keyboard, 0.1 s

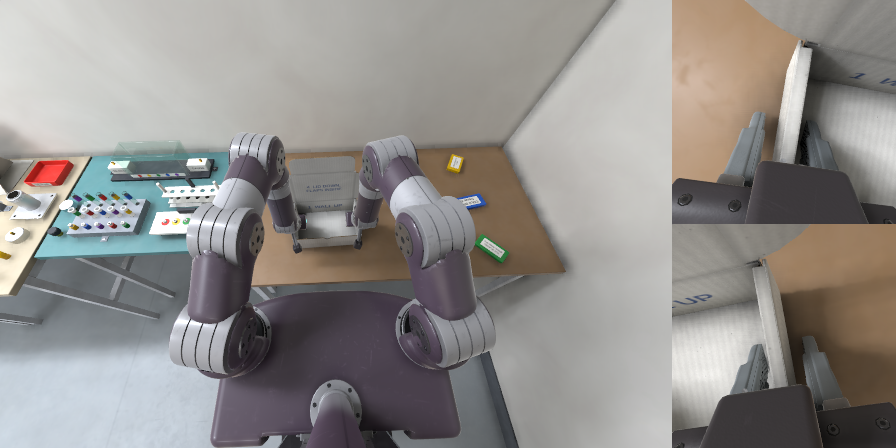R 78 821 481, -4 88 47, 100 1 7, 36. L -151 821 466, -3 88 47, 100 -1 8, 36. Base. Camera 849, 0 87 49, 100 0 0

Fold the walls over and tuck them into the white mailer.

R> r15 s3 k4 z5 L> r15 s3 k4 l1 z4
